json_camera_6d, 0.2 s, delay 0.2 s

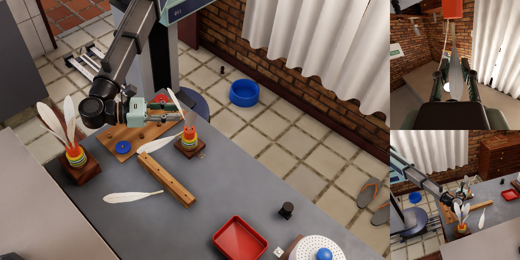R -58 -52 990, 99 -2 13, -10 -78 62, 27. Base. Camera 915, 1 -63 -78
{"arm": {"position": [-0.058, -0.052, 0.990], "rotation": [-0.088, 0.623, 0.777, -0.098, -0.782, 0.616], "gripper": 0.027}, "base": [0.000, 0.000, 0.000]}

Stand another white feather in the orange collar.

{"arm": {"position": [-0.056, -0.050, 0.993], "rotation": [-0.090, 0.624, 0.776, -0.100, -0.781, 0.616], "gripper": 0.026}, "base": [0.000, 0.000, 0.000]}
